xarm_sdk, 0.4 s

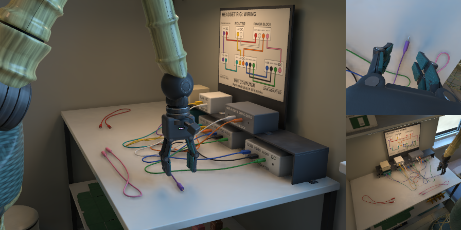R 495 -353 61, 1 -2 -100, -89 46 -1, 60. Camera -192 -1020 464, 68 68 -26, 71 -71 -1
arm.set_servo_cartesian([494.9, -353.2, 61.2, -179.2, -0.9, -117.3])
arm.set_gripper_position(459)

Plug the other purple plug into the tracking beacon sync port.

arm.set_servo_cartesian([492.4, -351.5, 28.3, -179.2, -0.9, -116.8])
arm.set_gripper_position(186)
